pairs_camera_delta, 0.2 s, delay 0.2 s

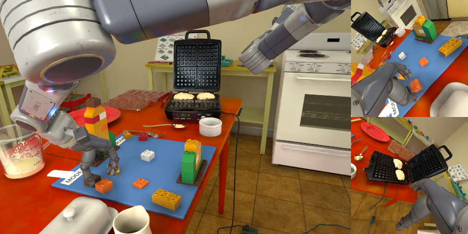R 360 -235 1088, 2 93 36, -78 -21 59, 96, tips 15 -12 123, 21 106 124, 4 106 125, -13 107 122, -28 104 102. L -190 151 641, 3 93 36, -58 30 -75, 43, tips 15 -18 124, 24 -76 125, 6 -76 125, -10 -40 66, -21 -39 60. Base. Camera 414, -2 -93 -35

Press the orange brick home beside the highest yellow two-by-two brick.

R: position x=+0 y=+0 z=+0 rotation rx=-0.1 ry=+0.0 rz=+0.0 thumb thumb_x=+0 thumb_y=+0 thumb_z=+0 | L: position x=+2 y=+18 z=+8 grip=+1 thumb thumb_x=+0 thumb_y=+1 thumb_z=+0 index index_x=+1 index_y=-1 index_z=+0 middle middle_x=+0 middle_y=+0 middle_z=+0 ring ring_x=+0 ring_y=+0 ring_z=-1 little little_x=+0 little_y=+0 little_z=+0
